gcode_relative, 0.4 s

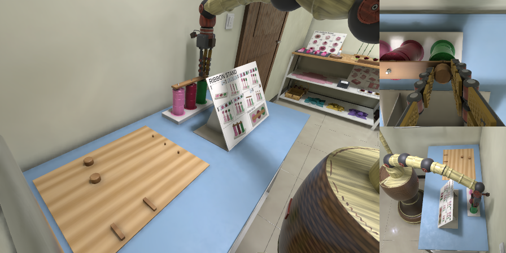R 754 -421 978, 0 0 -100, -7 -100 0, 27. Base. Camera 288 416 1262, 44 -70 -55, -83 -56 5

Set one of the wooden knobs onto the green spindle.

G91 G1 X0.6 Y0.4 Z-0.5 A-0.1 B0.1 C-8.3 S38.5
